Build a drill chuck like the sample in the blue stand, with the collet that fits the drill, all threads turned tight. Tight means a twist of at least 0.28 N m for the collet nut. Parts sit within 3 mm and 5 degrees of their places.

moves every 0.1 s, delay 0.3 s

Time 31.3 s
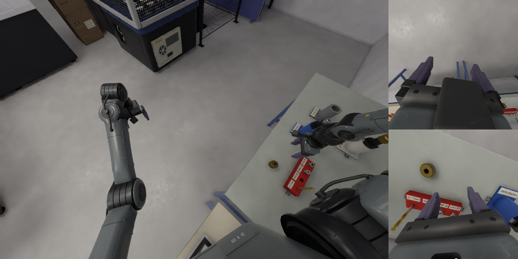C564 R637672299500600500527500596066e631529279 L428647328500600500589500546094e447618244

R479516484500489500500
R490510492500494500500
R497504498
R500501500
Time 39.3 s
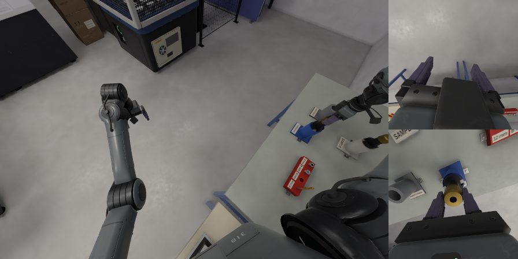C564 R684655336500600500413500451043e642567278 L428648328500600500589500546094e447618244

R500502500500552500500e500502500
R500502500500553500500e501501500
R500502500500552500515e501500500
R500502500500551500500e500501500
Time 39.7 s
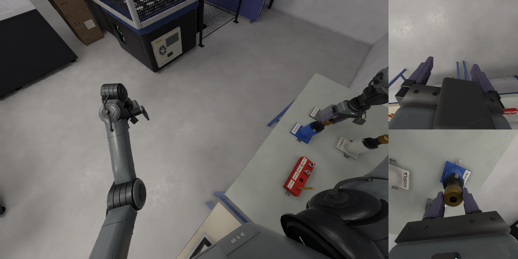C564 R684656335500600500404500529043e642567278 L428648328500600500589500546094e447618244

R500502500500548500500e501500500
R500502500500531500500
R500500500500509500500
R500500501500481500500
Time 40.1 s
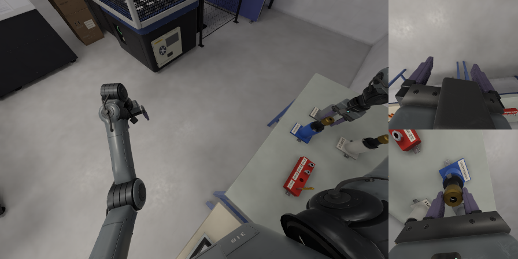C564 R684656335500600500455500589043e643567278 L428648328500600500589500546094e447618244

R501500500500457500500e501490499
R501500500500448500500
R500499500500447500500e498482501
R499500501500446500500
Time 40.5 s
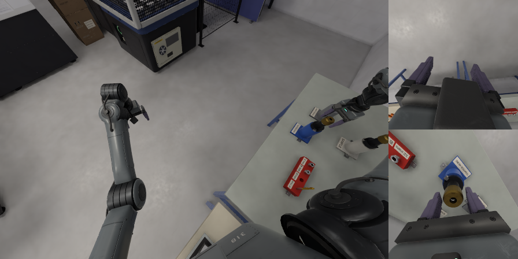C564 R684656335500600500475500597058e643567278 L428648328500600500589500546094e447618244

R500500500500446500500
R500500500500447500500
R501500500500447500500
R501500501500447500500
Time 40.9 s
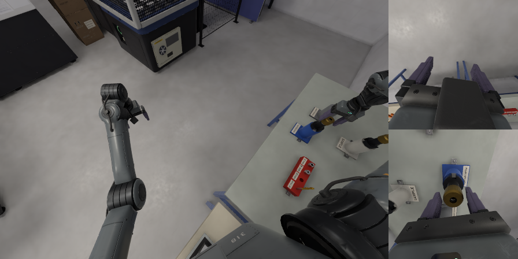C564 R684656335500600500409500541058e642560278 L428648328500600500589500546094e447618244

R500500500500447500500
R500500500501447500500
R500500500501447500500
R500500500500446500500
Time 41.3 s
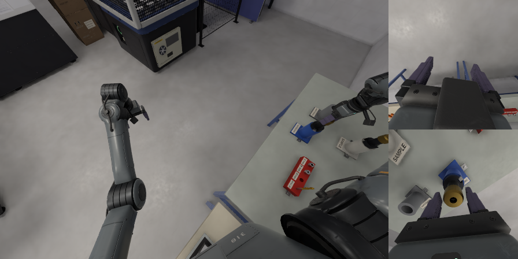C564 R684656336500600500408500461058e640554280 L428648328500600500589500546094e447618244

R501500500500447500500
R500500500500447500500
R500499500500447500500
R500500501501447500500
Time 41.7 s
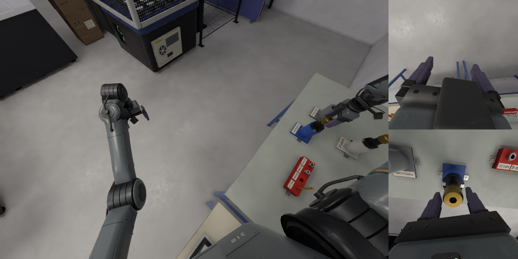C564 R684656335500600500457500410058e638549282 L428648328500600500589500546094e447618244

R501500501501447500500
R500500500500447500500
R500500500500447500500
R500500500500447500500
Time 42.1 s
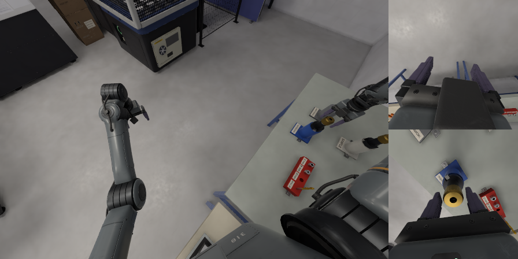C564 R684656335500600500537500407058e634546285 L428648328500600500589500546094e447618244

R500500500500447500460
R500500500500447500460
R500500500501449500460
R500500500501467501500
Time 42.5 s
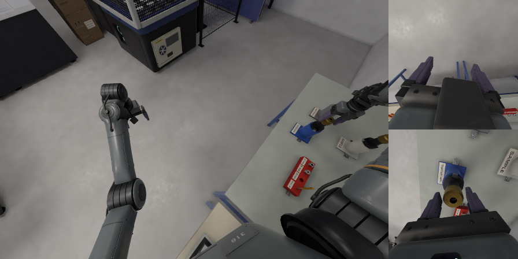C564 R684656336500600500597500475058e630545289 L428648328500600500589500546094e447618244

R500500500500489500460
R500500500500499500490
R500500500500501500490
R500500500500500500490
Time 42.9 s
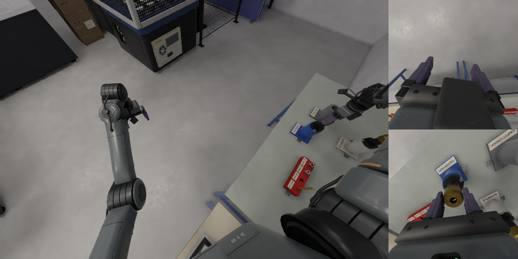C564 R684656336500600500592500540045e628546292 L428648328500600500589500546094e447618244

hold
hold
hold
hold
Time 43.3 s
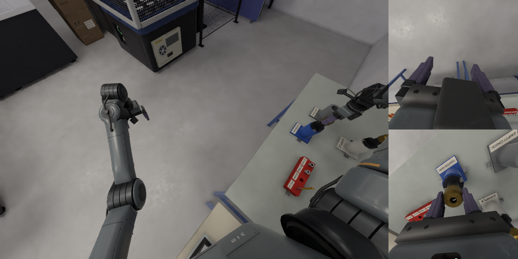C564 R684656336500600500590500544043e628546292 L428648328500600500589500546094e447618244

hold
R500500500500524500500
R500500500500547500500
R500500500500554500500e506498493
R500500500500554500500
R500500500500554500500
R500500500500554500500
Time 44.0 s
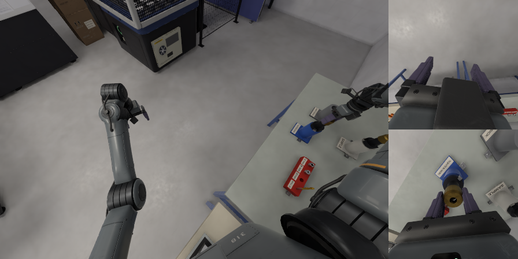C564 R684656336500600500598500520043e629545291 L428648328500600500589500546094e447618244

R500500500500554500500
R500500500500554500500
R500500500500554500500
R500500500500554500500
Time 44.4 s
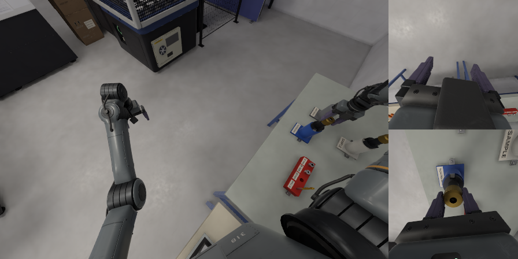C564 R684656336500600500574500432043e632545287 L428647328500600500589500546094e447618244

R500500500500554500500
R500500500500553500500
R500500500500553500500
R500500500500554500500e506511495
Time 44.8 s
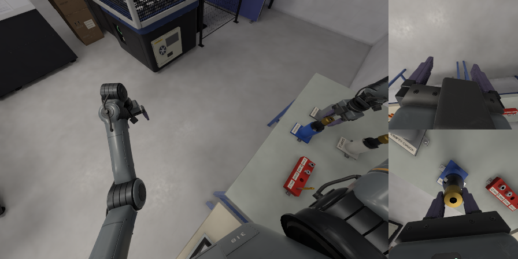C564 R684656335500600500499500400043e637547283 L428647328500600500589500546094e447618244

R500500501500554500500
R500500501500554500500
R500500501501554500500
R500500501501554500500
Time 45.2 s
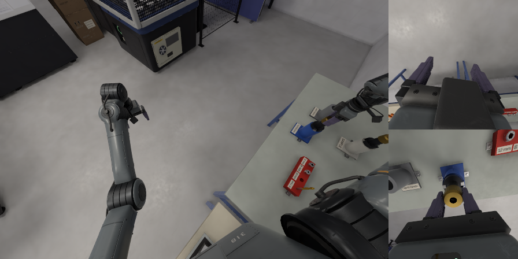C564 R684656335500600500433500426043e640552280 L428647328500600500589500546094e447618244

R500500501500554500500e503512499
R500500501500554500500
R500500501500554500500
R500500501500554500515
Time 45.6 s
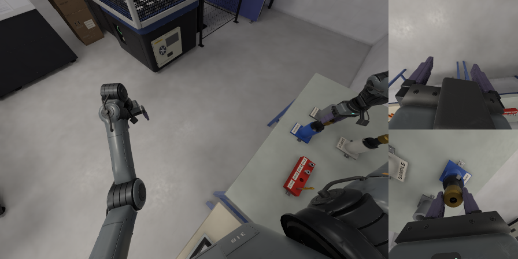C564 R684656335500600500401500511043e642559278 L428648328500600500589500546094e447618244

R500500501500554500500e500509500
R500500500500550500500
R500500500500531500500
R500500500500506499500
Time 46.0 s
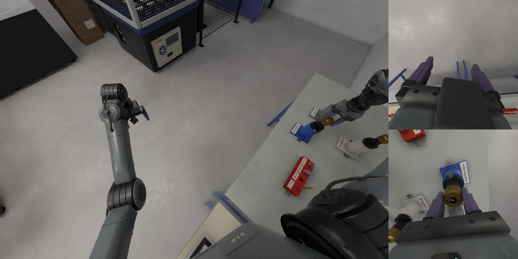C564 R684656335500600500442500581043e642566278 L428648328500600500589500546094e447619244

R500500500500479499500
R500500500501459500500
R501500500500450500500
R500500500500448500500
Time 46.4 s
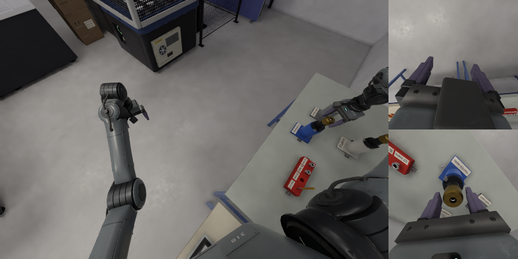C564 R684656335500600500484500599058e642567278 L428647328500600500589500546094e447618244

R500500500500449500500
R500499500500449500500
R500500500500450500500
R500500500500449500500
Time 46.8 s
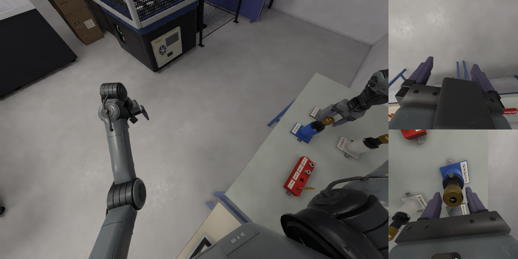C564 R684656335500600500424500565058e642562278 L428647328500600500589500546094e447618244

R500500500500449500500
R500500500500449500500
R500500500500450500500e494484505
R501500500500450500500
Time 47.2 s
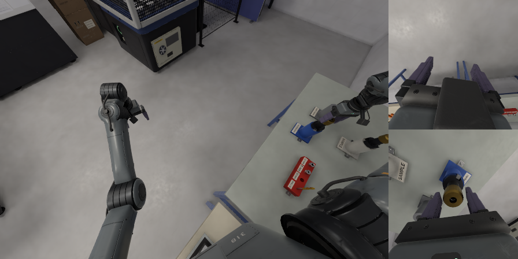C564 R684655335500600500400500492058e641556278 L428647328500600500589500546094e447618244

R500500500500449500500
R500500500501449500500
R500499501501450500500
R501500501500450500500
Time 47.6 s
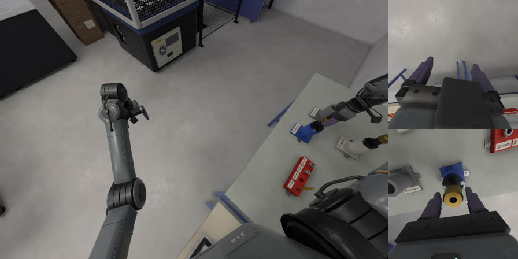C564 R684656335500600500435500424058e639551281 L428647328500600500589500546094e447618244

R500500500500449500500
R500500500500449500500
R500500500500450500500
R500500500500450500500
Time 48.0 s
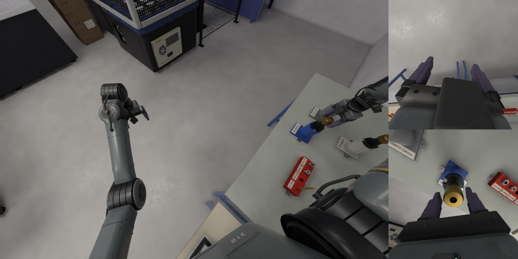C564 R684656336500600500509500400058e636547284 L428648328500600500589500546094e447618244

R500500500501449500500
R500500500501449500460
R501500500500450500460
R500500500500454500460
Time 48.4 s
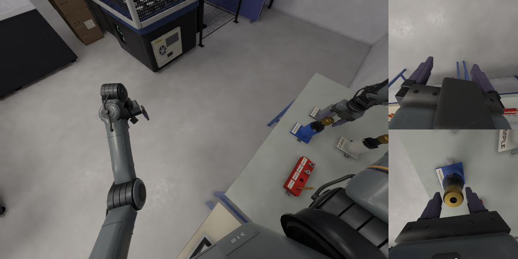C564 R684656335500600500577500436058e632545287 L428648328500600500589500546094e447618244

R500500500500471500500
R500500500500490500460
R500500500500499500490
R500500500500501500490
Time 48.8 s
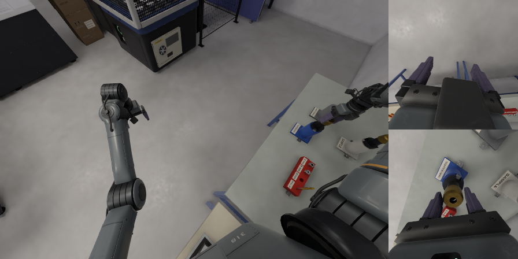C564 R684656335500600500600500498052e629545291 L428648328500600500589500546094e447618244

R500500500500501500490
hold
hold
hold
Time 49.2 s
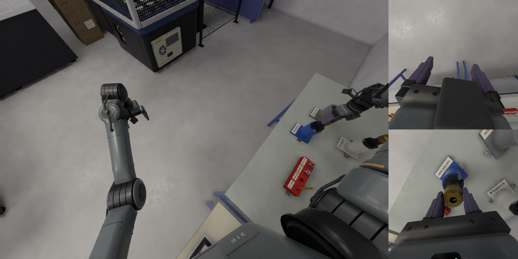C564 R684656335500600500599500515043e628545291 L428648328500600500589500546094e447618244

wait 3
R500500500500523500500
R500500500500547500500
R500500500500554500500
R500500500500554500500
R500500500500554500500
R500500500500554500500
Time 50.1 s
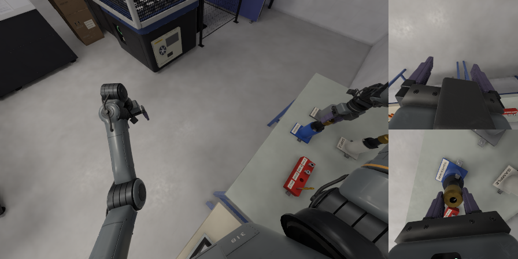C564 R684656335500600500600500490043e630545289 L428648328500600500589500546094e447618244

R500500500500554500500
R500500500500554500500
R500500500500554500500e506506494
R500500500500553500500
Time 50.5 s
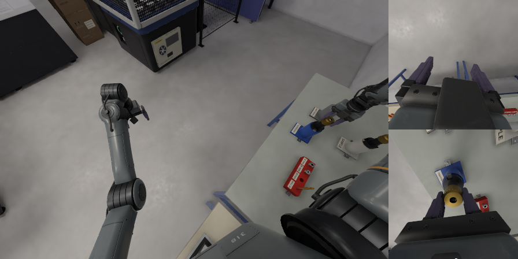C564 R684656335500600500550500414043e634546285 L428648328500600500589500546094e447618244

R500500500500553500500
R500500500500554500500
R500500500500554500500
R500500500500554500500
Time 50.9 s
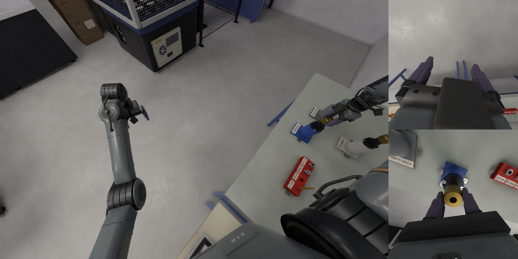C564 R684656335500600500480500402043e637549282 L428647328500600500589500546094e447618244

R500500500500554500500
R500500500500554500500
R500500500500554500500
R500500500500554500500
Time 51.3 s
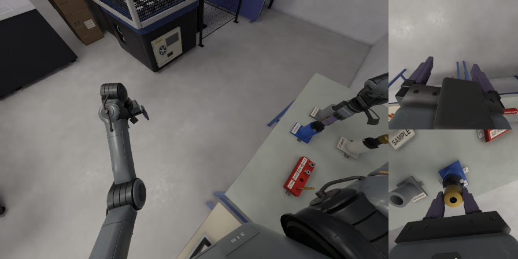C564 R684656335500600500409500458043e641555279 L428647328500600500589500546094e447618244

R500500500500554500500e501510499
R500500500500554500515
R500500500500554500500
R500500500500550500500
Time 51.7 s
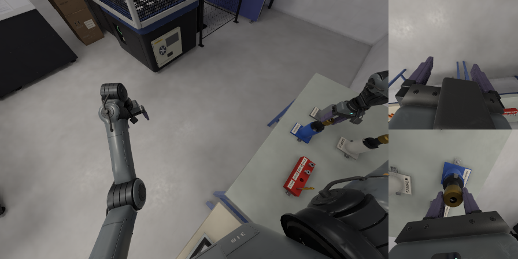C564 R684656335500600500408500540043e642562278 L428647328500600500589500546094e447618244

R500500500500531500500
R500500500500507500500
R500501500500480500500
R500500500500459500500
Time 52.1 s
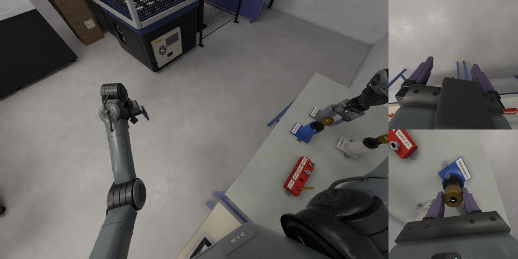C564 R684656336500600500466500594047e642567278 L428648328500600500589500546094e447618244

R500499500500450500500
R500500500500449500500
R500500500500450500500
R500500500500450500500
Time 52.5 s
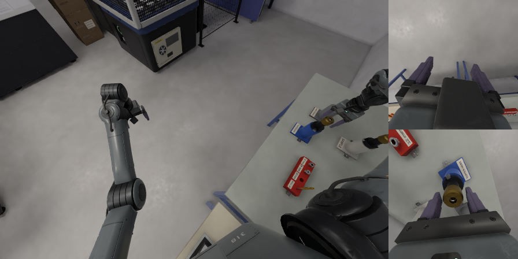C564 R684657336500600500445500584058e642566278 L428648328500600500589500546094e447618244

R500500500500449500500
R500500500500450500500
R500500500500450500500e495483504
R500500500500450500500
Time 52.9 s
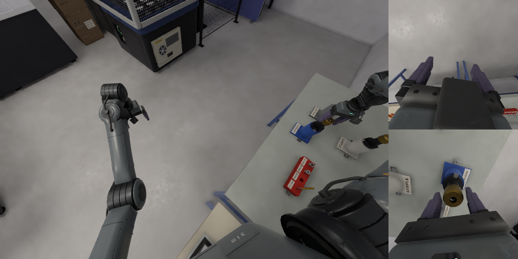C564 R684656336500600500402500521058e642560278 L428648328500600500589500546094e447618244

R500500500500450500500
R500500501501450500500
R501500500501450500500
R500499500500450500500
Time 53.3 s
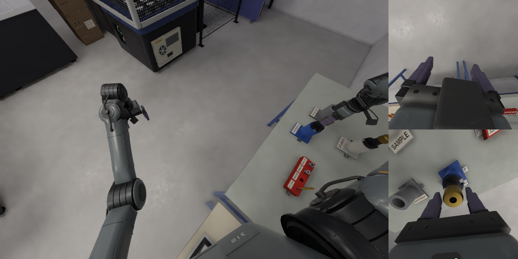C564 R684657335500600499416500446058e640554280 L428648328500600500589500546094e447618244

R500499500500450500500
R500500501501450500500
R500500500501450500500
R500500500500450500500
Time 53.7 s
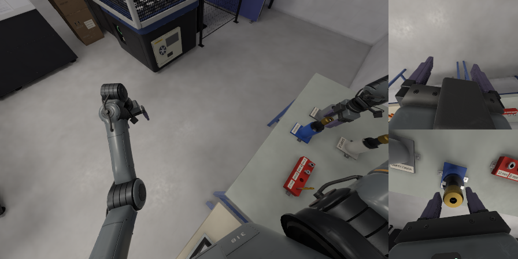C564 R684657335500600500469500405058e637549282 L428648328500600500589500546094e447618244

R501500500500450500500
R500500500500451500500
R500500500500450500500
R500500500500450500500
